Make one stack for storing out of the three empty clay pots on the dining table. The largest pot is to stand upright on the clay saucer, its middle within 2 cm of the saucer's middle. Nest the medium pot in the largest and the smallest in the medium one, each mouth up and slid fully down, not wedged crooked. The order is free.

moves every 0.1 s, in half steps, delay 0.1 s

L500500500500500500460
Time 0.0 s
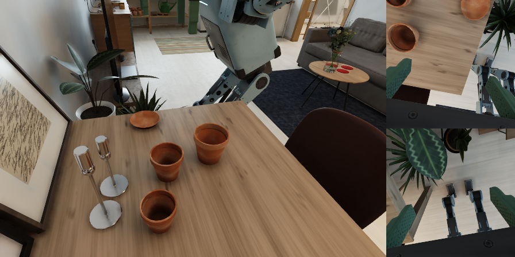C538 R448543509499600499472501596110e441501584 L496535406499600500471500596110e572495405

L506508490500498500460
L518520474498498501460
L526532460497494504460
L530542456498490505473e535564485
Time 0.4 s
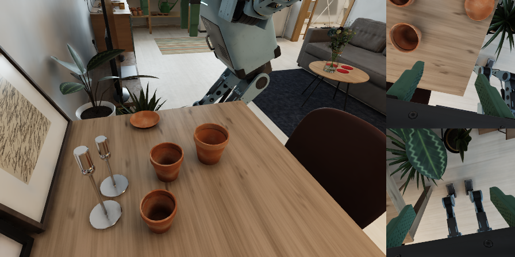C538 R448543509499600499472501596110e441501584 L498538402499600499470500595068e574498404

L530550456497488506500e542534502
L530556456497488506500e553496521
L534564454495486507500e552482528
L535574453495484507500
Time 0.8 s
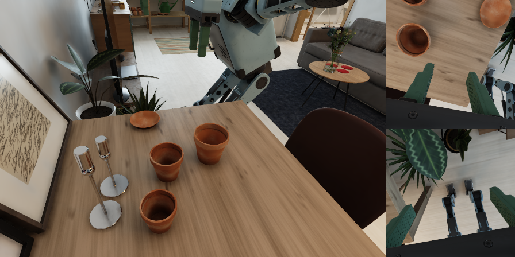C538 R448543509499600499472501596110e441501584 L505549393494600497462500592049e583505404

L534582451496482509500
L533586449496482509500
L532588450494482510500
L529584449493482508500
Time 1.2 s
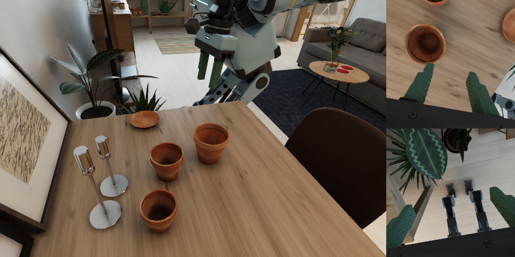C538 R448543509499600499472501596110e441501584 L512567382488599493450500587049e591503409

L527578446495484507500
L523564451497488506500
L516546463497492504500
L509526479
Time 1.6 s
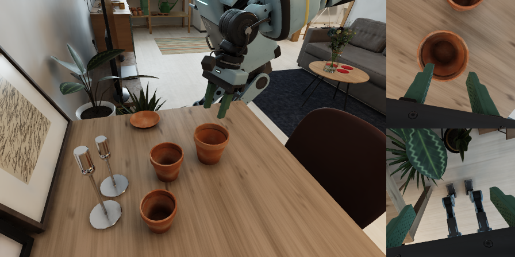C538 R448543509499600499472501596110e441501584 L517583371483598488441500581049e593505409

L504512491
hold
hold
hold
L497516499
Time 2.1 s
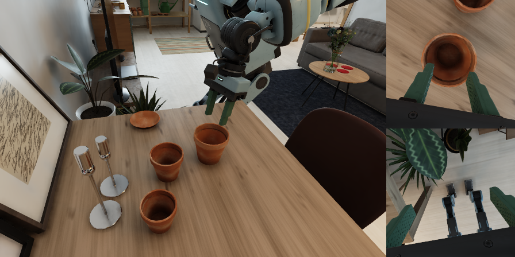C538 R448543509499600499472501596110e441501584 L518585369484598488441500581049e593505409

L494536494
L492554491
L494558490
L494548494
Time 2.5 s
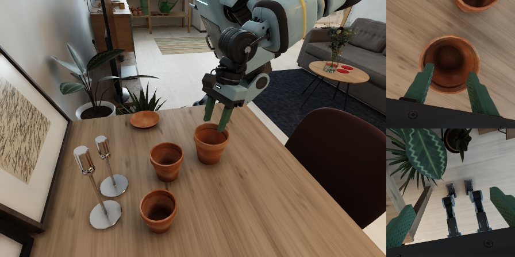C538 R448543509499600499472501596110e441501584 L517592368484598488441500581049e590508407

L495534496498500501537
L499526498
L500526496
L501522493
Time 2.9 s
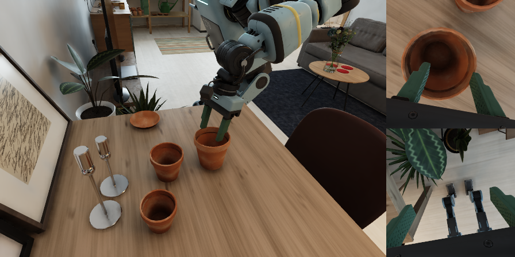C538 R449543509499600499472501596110e441501584 L516598368482598488441499581067e588510405

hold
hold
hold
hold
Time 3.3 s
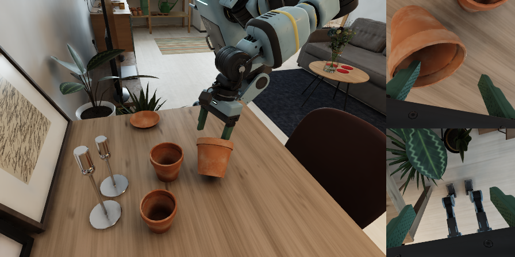C538 R448543509499600499472501596110e441501584 L516600368483598487441500581085e588511404

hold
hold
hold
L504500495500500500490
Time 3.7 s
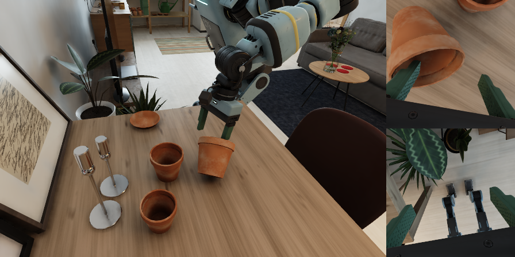C538 R448543509499600499472501596110e441501584 L516600367483598487441500581085e588511404

L506502490497500499480
L507502487494500501500
L508504489491500500486
L508504486488500500500
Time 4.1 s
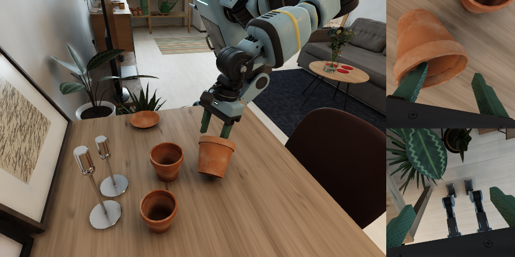C538 R448543509499600499472501596110e441501584 L517601366483597485441502581065e588511405

L506504485484502500491
L507506484477502499500
L508506482472502500494
L507506480469502499500
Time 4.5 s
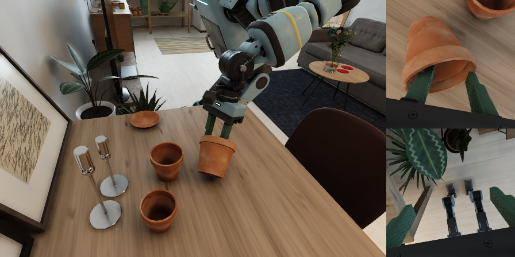C538 R448543509499600499472501596110e441501584 L519602362483594471442514580041e588509405

L505504481466502501496e505506502
L504504482463502500500
L503502480462502501500
L501502481462502501500
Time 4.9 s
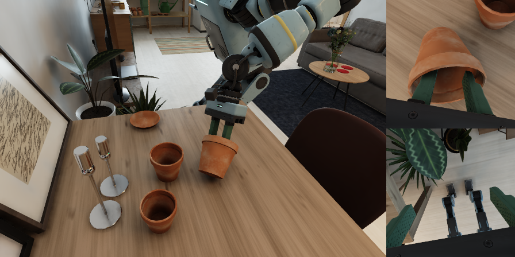C538 R448543509499600499472501596110e441501584 L520603359483586452443531576037e589510405

L500500484462504501500
L499500487466504501500
L499500489470502501500
L499498489475500500500
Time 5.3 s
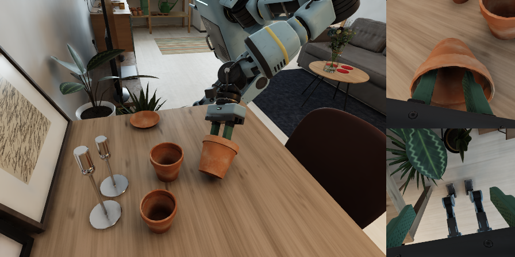C538 R448543509499600499472501596110e441501584 L520603355481570431444550566037e588514404

L498498492481502499500
L500498496490502499500
L500500500496500500500
L500500500
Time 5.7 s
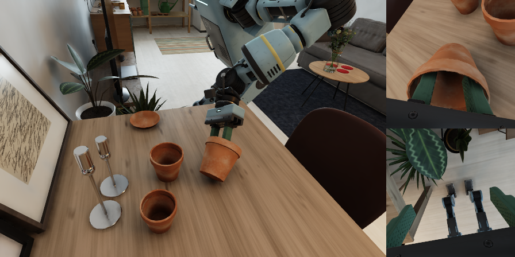C538 R448543509499600499472501596110e441501584 L520603354480560422445559559037e587517403

hold
L502500499499502498500
L502500499496508493500
L504502500491516489500
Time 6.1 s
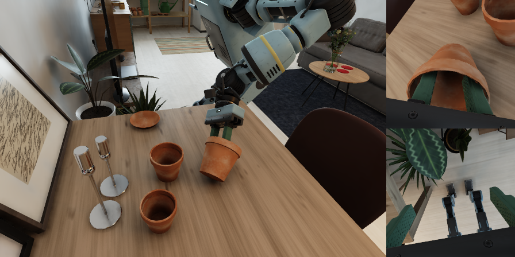C538 R448543509499600499472501596110e441501584 L520603354480559422445559559037e587517403

L506502499488522484500
L508502498487526480500
L507500496484528479500
L507500496484530479505
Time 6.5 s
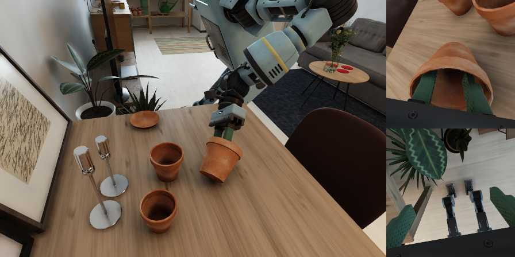C538 R448543509499600499472501596110e441501584 L521603354474556421462569561037e587515403

L505502497484530479500
L506504499485528481508
L504506500487522485500
L505506502490518487539
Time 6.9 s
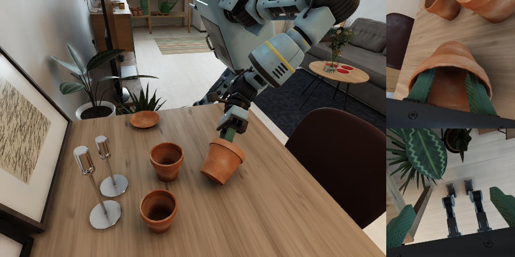C538 R448543509499600499472501596110e441501584 L522604353465551421486580558047e587514403

L502508503493512492500
L500506504495506496500
hold
L501500502
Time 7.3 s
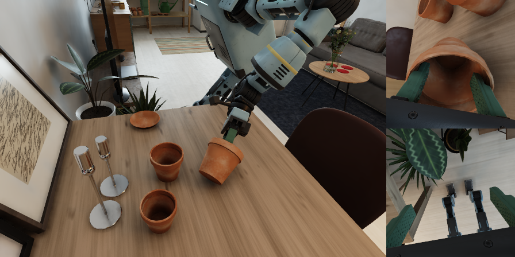C538 R448543509499600499472501596110e441501584 L523606353461549422497584554060e586514403

hold
hold
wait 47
L497478504500500500500
L495458512503498498500
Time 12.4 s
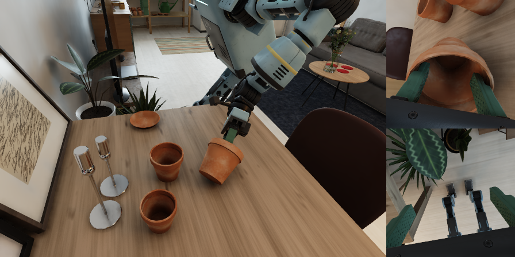C538 R448543509499600499472501596110e441501584 L523606354461549422497584554061e586514403

L485448531512492498500
L474452551521486497500
L465460561527484494500e499474510
L461472561528482493500
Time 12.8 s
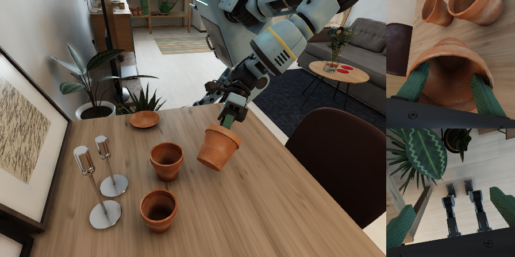C538 R448543509499600499472501596110e441501584 L519595362468559426495577563060e588505407

L454478560529482495500
L451484560531482494500
L448486559531482494500
L445490556529480495500
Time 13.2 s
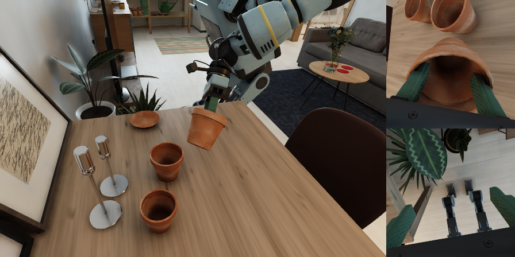C538 R448543509499600499472501596110e441501584 L511591373479573435489564576061e585506405

L441492554529480495500
L440492552529482495500
L439494550529482495500
L438496549529482495500
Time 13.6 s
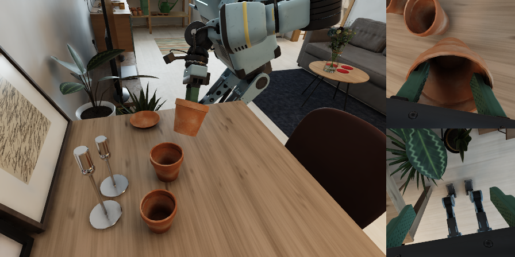C538 R448543509499600499472501596110e441501584 L499589385491587451480546586061e577520398

L435498548529482495500
L434498546529482495500e408604496
L431500545530482492500e402586505
L430502544528482493500e405562510
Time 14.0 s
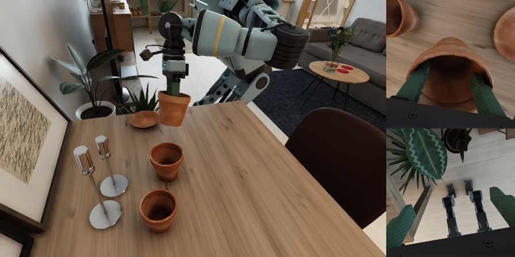C538 R448543509499600499472501596110e441501584 L485589395500596472469527591061e560544395

L430506544529480495500e410534511
L431508541529480495500e419512511
L430512539528482496500e423502514
L431518536525486495500e430498514
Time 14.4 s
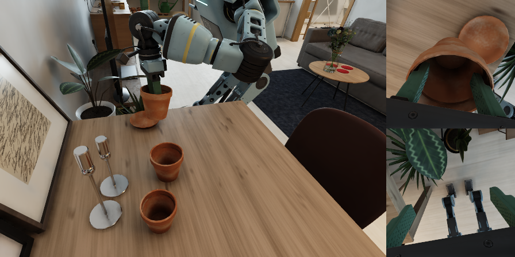C538 R448543509499600499472501596110e441501584 L470590405508600495457508590061e541552398

L447520528517490497500e447496512
L464520518e468502509
L483512507501498502500
hold
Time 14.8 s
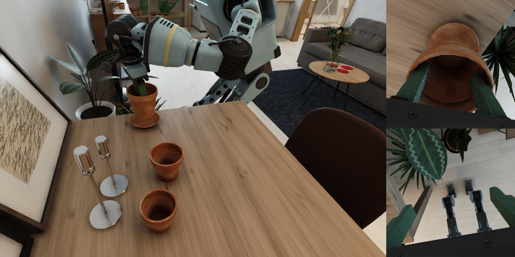C538 R448543509499600499472501596110e441501584 L458594411510599508450498587061e529552400

L500498500
hold
hold
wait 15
L501522502499500498500
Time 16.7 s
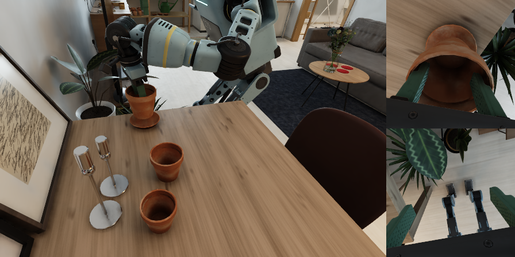C538 R448543509499600499472501596110e441501584 L458595411510599508450498586061e529553401

L503544505
L503548505
L501536502498500501490
L500518500498500501490
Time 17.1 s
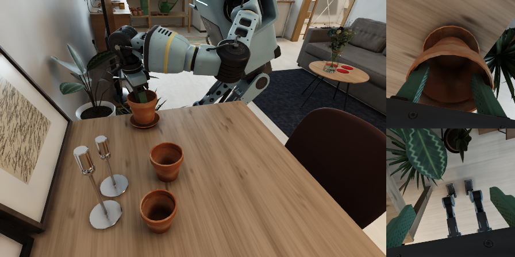C538 R448543509499600499472501596110e441501584 L458602412511599508450498586061e529555401

L500502500500500500490
L500498500500500500492
hold
hold
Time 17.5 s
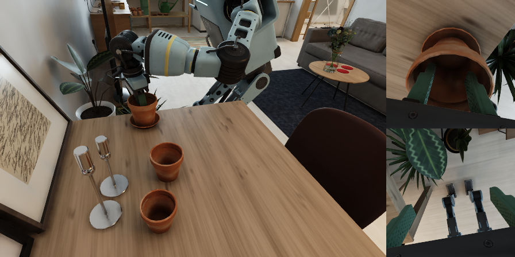C538 R448543509499600499472501596110e441501584 L458604412510599507450499587043e529556401

hold
hold
L499478498502500499492
L500452496500500500500
L505432484498496501500
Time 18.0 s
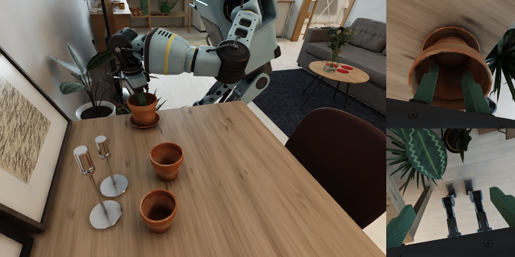C538 R448543509499600499472501596110e441501584 L458601412510599508450499586035e529556401

L513428465495490503500e514456485
L527446439492482507500e545450477
L542472415490476510500e565462477
L549488404488474511500e573474482
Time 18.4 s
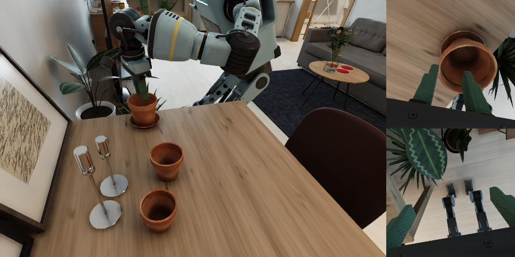C538 R448543509499600499472501596110e441501584 L462588402506600504442501581035e533547398

L548492402486472512500
L546496403488472511500
L548498402488472511500
L550500401486472512500
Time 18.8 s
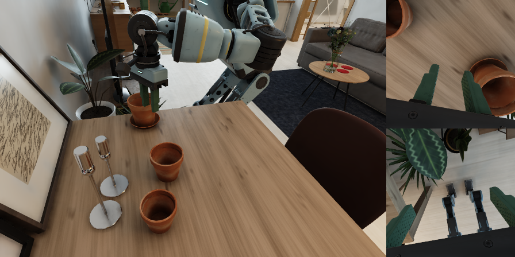C538 R448543509499600499472501596110e441501584 L472587381498600495426501568035e548542395

L549502404485472511500
L546504406487474510500
L542506412490476510500
L533508431492484507500
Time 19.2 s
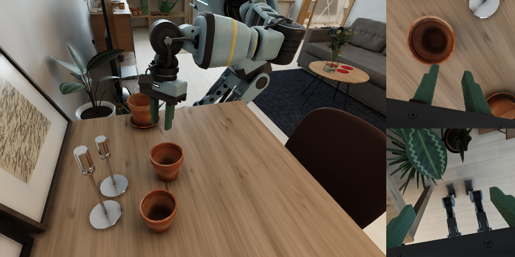C538 R448543509499600499472501596110e441501584 L484588358491598484413500550035e561537395

L523506455
L511504478498498501500
hold
L500500500
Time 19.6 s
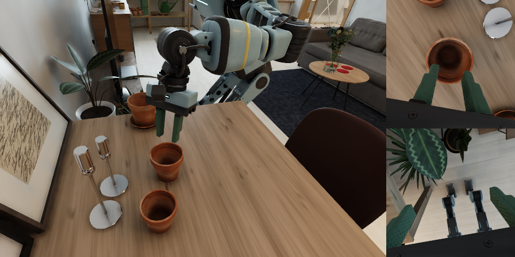C538 R448543509499600499472501596110e441501584 L487589352490598482412500547035e562537395

hold
L500502500
L498518497
L497536495
L495552491
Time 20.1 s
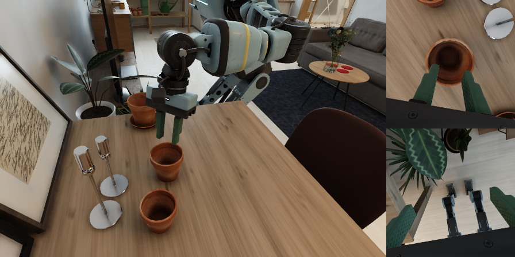C538 R448543509499600499472501596110e441501584 L487591351490598482412500547035e562537395

L496558489
L497550490
L497534495498500501537
L498518497
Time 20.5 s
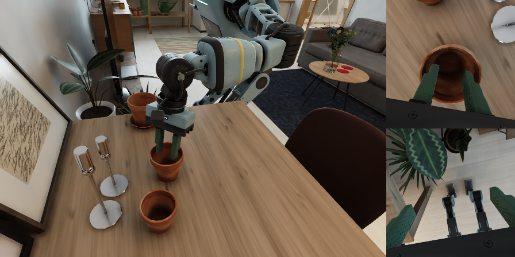C538 R448543509499600499472501596110e441501584 L486602349490598482412500547035e560540395

L499508498500500500500
hold
hold
hold
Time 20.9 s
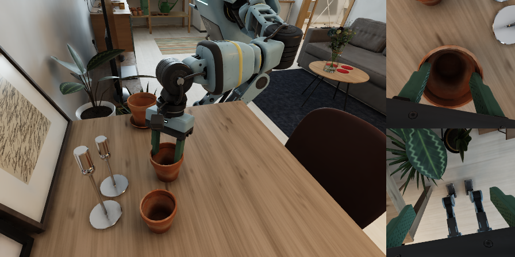C538 R448543509499600499472501596110e441501584 L486603349490598481412500547058e559541395

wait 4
L500500500
L499480503
L496454509501502502500
L488428527500508500500
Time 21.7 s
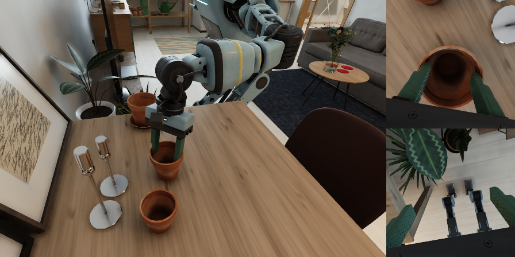C538 R448543508499600499472501596110e441501584 L485601349490598481412500547058e559541395

L477418552500516500500
L468424570500518500500
L464436582500520500500
L460450591500520500500
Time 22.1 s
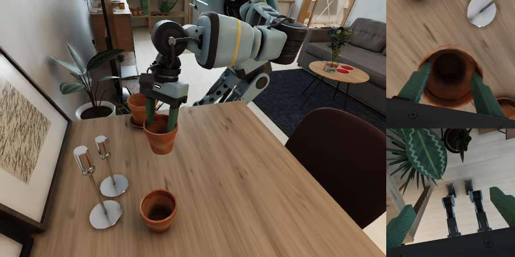C538 R448543509499600499472501596110e441501584 L480585361488598482417500556058e560538395

L457456595500520500500
L456464598502520499500e469506499
L455470599502520499500e461506499
L453476600500520500500
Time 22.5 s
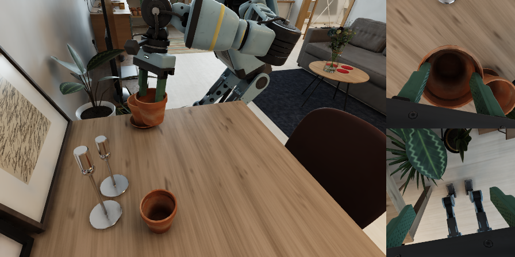C538 R448543509499600499472501596110e441501584 L471576382486598484427500568058e556539394

L453480600500520500500
L456484598500518500500
L460490591500516500500
L468498570502510499500
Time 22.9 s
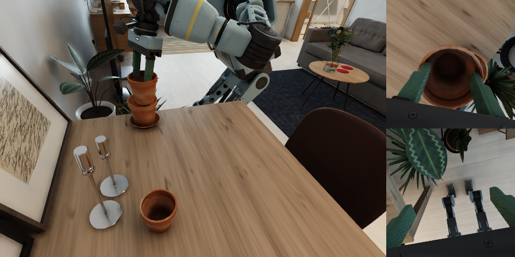C538 R448543509499600499472501596110e441501584 L462572403484598486437501577058e544542395

L478504547
L490504524501502502500
hold
hold
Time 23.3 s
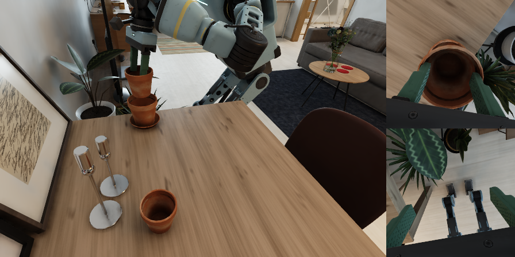C538 R448543509499600499472501596110e441501584 L458573412483598487440500580058e537544397

hold
hold
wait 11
L498516501
L498536501499500498500
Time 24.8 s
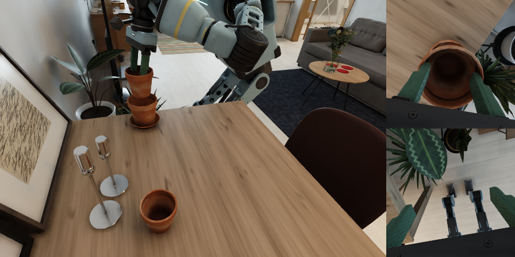C538 R448543509499600499472501596110e441501584 L458573411483598487440500580058e537544397

L500558500
L500570500500502500500
L500570500
L500560500
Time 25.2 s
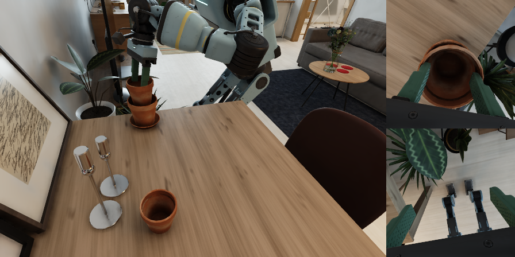C538 R448543509499600499472501596110e441501584 L458584411484598487440501580058e539548397

L500544500e507506501
L500530500
L500524500
L501526502
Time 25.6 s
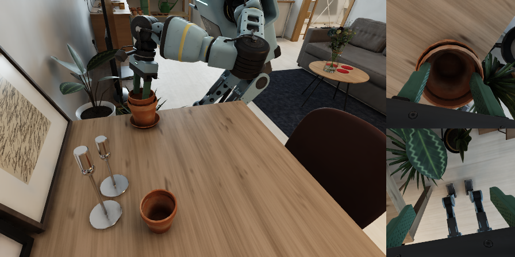C538 R448543509499600499472501596110e441501584 L457594411483598487440500580059e540550397

L500524500
L500524500
L500514500
hold
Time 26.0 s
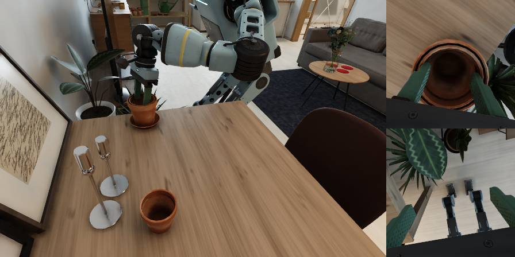C538 R448543509499600499472501596110e441501584 L458600411484598487440501580059e541552398

hold
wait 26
L501504502502500499494
L500502500
L500500500
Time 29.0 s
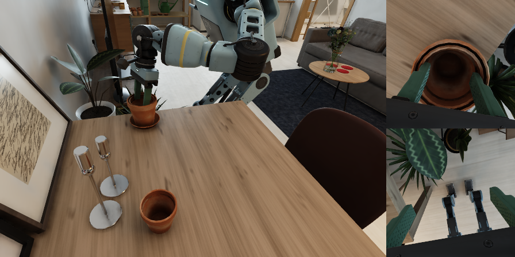C538 R448543509499600499472501596110e441501584 L458600411484598487440501580053e541552398

L500496500
hold
hold
L500500500500500500488
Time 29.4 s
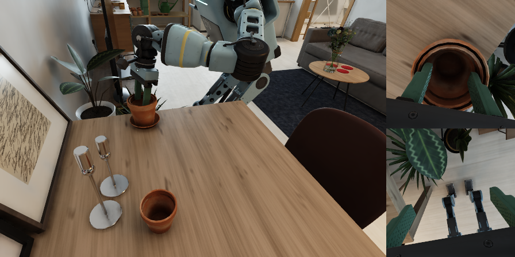C538 R448543509499600499472501596110e441501584 L458599412484598488440500580053e541552397

hold
hold
hold
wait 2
L500496500500500500481
